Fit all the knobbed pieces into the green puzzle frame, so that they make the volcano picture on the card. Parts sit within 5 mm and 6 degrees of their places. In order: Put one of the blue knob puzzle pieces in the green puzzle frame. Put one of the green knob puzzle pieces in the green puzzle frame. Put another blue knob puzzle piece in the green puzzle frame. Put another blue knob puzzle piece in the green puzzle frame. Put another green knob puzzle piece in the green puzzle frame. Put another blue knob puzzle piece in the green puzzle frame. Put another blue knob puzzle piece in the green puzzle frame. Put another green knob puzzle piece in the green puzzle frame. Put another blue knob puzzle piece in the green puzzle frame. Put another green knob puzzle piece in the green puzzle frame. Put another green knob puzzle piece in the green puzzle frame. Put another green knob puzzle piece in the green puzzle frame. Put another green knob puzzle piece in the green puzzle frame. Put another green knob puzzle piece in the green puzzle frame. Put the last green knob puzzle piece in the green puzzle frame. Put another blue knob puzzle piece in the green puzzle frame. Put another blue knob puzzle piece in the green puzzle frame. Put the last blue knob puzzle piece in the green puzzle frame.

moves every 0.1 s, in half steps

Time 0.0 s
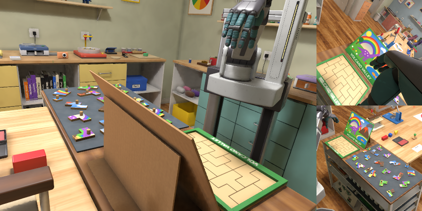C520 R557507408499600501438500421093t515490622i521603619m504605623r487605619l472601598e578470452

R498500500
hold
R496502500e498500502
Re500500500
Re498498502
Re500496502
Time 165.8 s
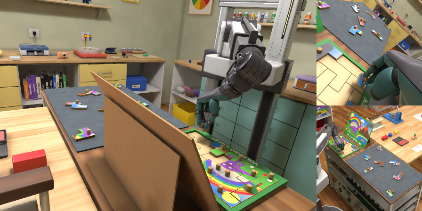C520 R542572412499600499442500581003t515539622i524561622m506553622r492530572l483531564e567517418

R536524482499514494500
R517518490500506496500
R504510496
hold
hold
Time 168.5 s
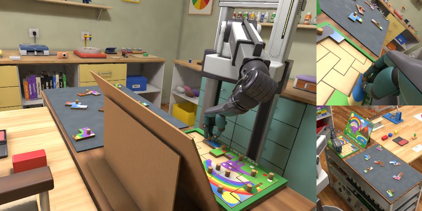C520 R547582410501600500446500584003t515540622i524562623m506553622r492530572l483531564e570526413

Rt500499500i500500499r500500501l500500501
Ri500501500m500501500r499500500l499500500
Rt500499500m500502500r500500499l501500500
Rt500499500i500501500r500500499l501500500
Rt500497500i500503500m500504500
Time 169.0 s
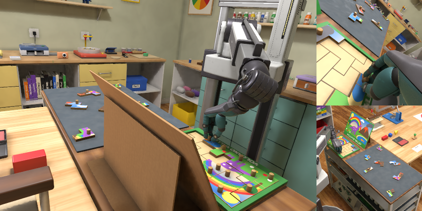C520 R547582410501600500446500584006t515538622i524563623m506555622r492530573l483530564e570526413

Rt500491500i500507500m500509500r500500501l500501502
Rt500490499i500509500m500511500r500501503
Ri500506500l500501502
Rr500501503l500501502
Rt500499500i500499500l500501502
R498498500r500501502l500501504
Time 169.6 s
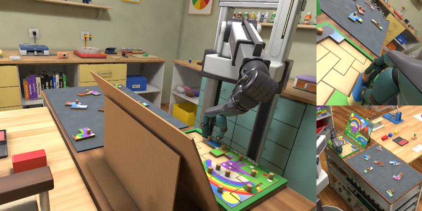C520 R547582410501600500446500584026t515528621i524572623m506567622r492531576l482532567e570526413

R498482500i500498500
R494466501500498500500i500498500
R474454501500488500500i500497500
R450452499500478500500i500497500l500500501
R432466499500468500500
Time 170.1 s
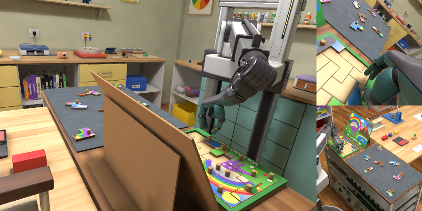C520 R542573410501600500439500579025t515528622i524568623m506567622r492532578l482532570e568519415

R424482500500464502500
R420494500500462502500
R418498502500460502500
R418500504498460502500
R418500504498462500500
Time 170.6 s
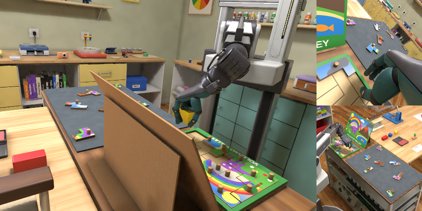C520 R522570411501600501415500553024t515528622i524567623m506567622r492532578l482532570e555516422

R418502504498462500500
R418502504498460502500
R418500504498460502500
R418500504500462502500
R418502502498462502500
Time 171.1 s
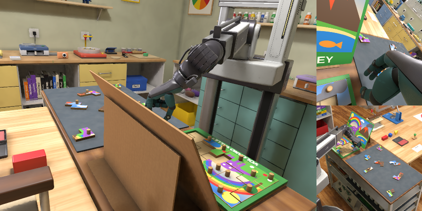C520 R500570413501600501402501520024t515528622i524567623m506567622r492532578l482532570e540516432

R420502500498460502500
R420500500498460502500
R419500498498462502500
R417502496498462500500
R419502494498462500500
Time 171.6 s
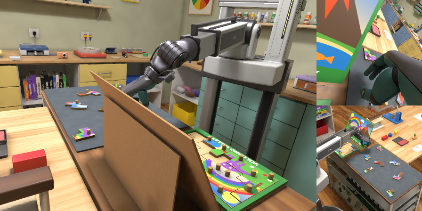C520 R479570413501600501401501484024t515528622i524567623m506567622r492532578l482532570e521516440

R419500490498460500500
R418500488498460502500
R418502484498462502500
R422504482498464500500
R427512479498466500500
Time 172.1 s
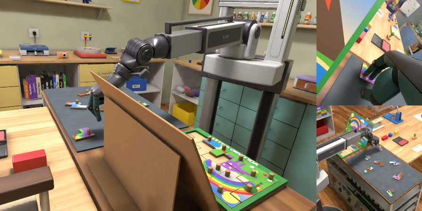C520 R458571409500600501413501451024t515528622i524567623m506567622r492532578l482532570e499517443

R438520480498470500500
R458526486498480500500
R477524492498488500500
R489516495
hold
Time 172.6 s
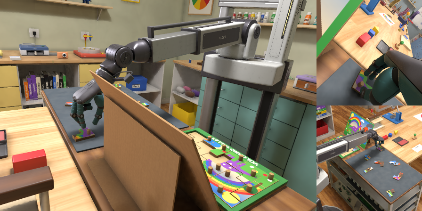C520 R448576406500600500423500437024t515528622i524567623m506567622r492532578l482532570e486522442

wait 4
R502500500
hold
hold
hold
R500508500
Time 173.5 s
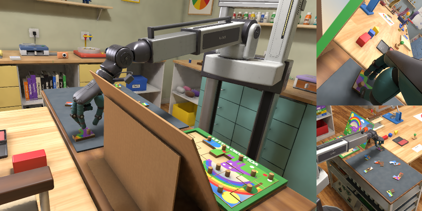C520 R449576406500600500423500437024t515528622i524567623m506567622r492532578l482532570e487522443

R500518500
R500522500
R498522500
R498518500
R500514500
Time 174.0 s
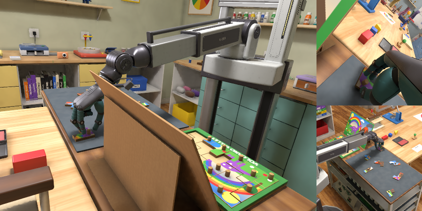C520 R448581406500600500423500437024t515528622i524567623m506567622r492532578l482532570e487526442

hold
hold
hold
R498500500t500503500i500498500m500498500
Rt500504500i500497500m500496500
Rt500504500i500497500
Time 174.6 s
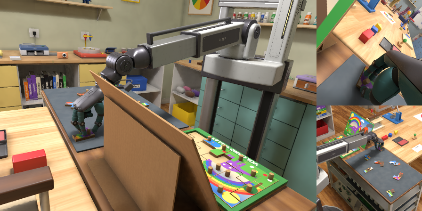C520 R449582406500600500423500437022t515529622i524566623m506566622r492532578l482532570e487527443

Rt500504500i500497500m500496500
Rt500504500i500497500m500496500
Rt500504500i500497499m500496500
Rt500504500i500497499m500496500
Rt500503500m500496500
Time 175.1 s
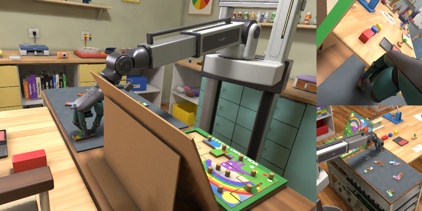C520 R449582406500600500423500437009t515536622i524561622m506559622r492532578l482532570e487527443

Rt500504500i500500501m500496500
Rt500499500m500501500
hold
Ri500497499m500502500
Ri500495499
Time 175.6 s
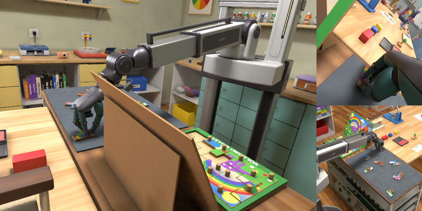C520 R449582406500600500423500437008t515536622i524561623m506558623r492532578l482532570e487527443

Ri500497499
Ri499500500
Rt500505499i499504501m500498500r500499499l500500499
R498490500r500499496l501500497
R498476500i500502500m500498499l501499497
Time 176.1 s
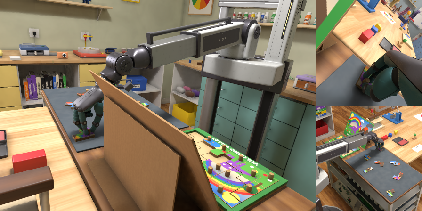C520 R448581406500600500423500437006t515538622i523561623m506557623r492531577l482532569e487526443

R507462505500502500500t500503499i500499500m500498499r500499496l501499497
R524454514500508500500r500499496l501499498
R545456524500518500500i500498500r500499496l501500498
R568468531502528500500
R580482532502534500500
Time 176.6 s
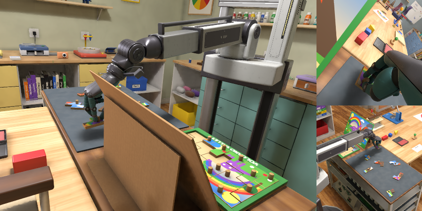C520 R458571411500600500415500447005t515539621i524561623m506556622r492530572l483531565e498517445

R583492526500536500500
R580498518502538500500
R579500508502538500500
R578502496502536498500
R575502490502536498500
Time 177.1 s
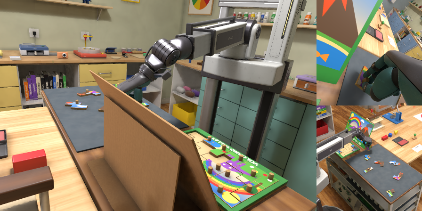C520 R479570414500600500402500478005t515539621i524561623m506556622r492530572l483531564e522516443

R573502482502536498500
R572502477502538500500
R571502471502538500500
R571502467502536498500
R571502463502536498500
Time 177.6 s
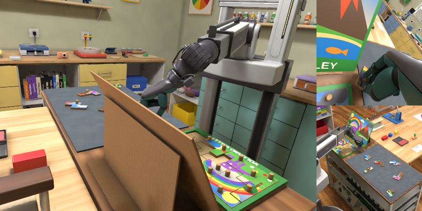C520 R499570408500600500401500512005t515539621i524561623m506556622r492530572l483531564e539516430

R568500461502536498500
R568500459502536498500
R568502457502538498500
R568502455500538498500
R566500455500536498500
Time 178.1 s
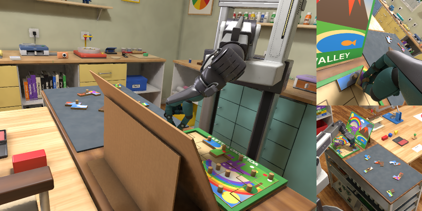C520 R516570398500600501409499542005t515539621i524561623m506556622r492530572l483531564e552516411

R566500457502536498500
R568502459502538498500
R570502461502538498500t501503499
R569504465500536498500
R563510469500534496500
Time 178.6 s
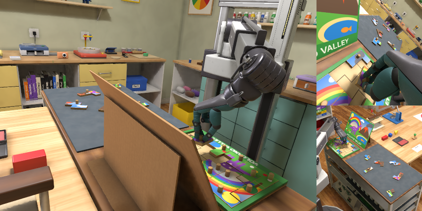C520 R536570387500600501430499572005t515539621i524561623m506556622r492530572l483531564e563517393

R558518476502530496500
R545522483502522498500
R527524491500514498500
R512518497500508498500m500500501
R504508498
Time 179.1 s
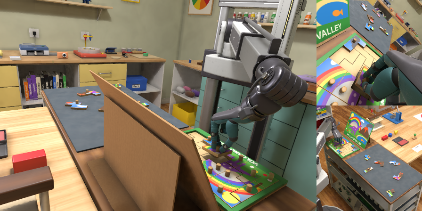C520 R546575383501600501445500583005t515539621i524561623m506556623r492530572l483531564e569521386

R500502498
hold
hold
hold
R500504498508502501500
R500506498516502502500
